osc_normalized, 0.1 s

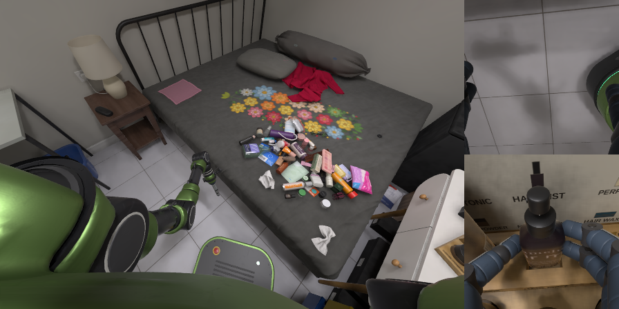R 298 -882 336, 43 -73 -52, -85 -53 3, 35, tips 0 -26 145, 12 27 146, -12 26 146. L 483 247 -7, 5 0 -100, -69 -73 -3, 126, tips 0 75 145, 12 -74 147, -12 -74 147. Base. Camera 102 16 947, 55 14 -82, 25 -97 0

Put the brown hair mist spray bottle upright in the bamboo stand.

[0.000, -0.002, -0.029, -0.005, -0.001, 0.001, 0.68, 0.000, 0.000, 0.000, 0.000, 0.000, 0.000, 0.000, 0.000, 0.000, 0.000, 0.000, 0.000, 0.000, 0.000, 0.000, -1.00, 0.000, 0.000, 0.000, 0.000, 0.000, 0.000, 0.000, 0.000, 0.000, 0.000, 0.000, 0.000]
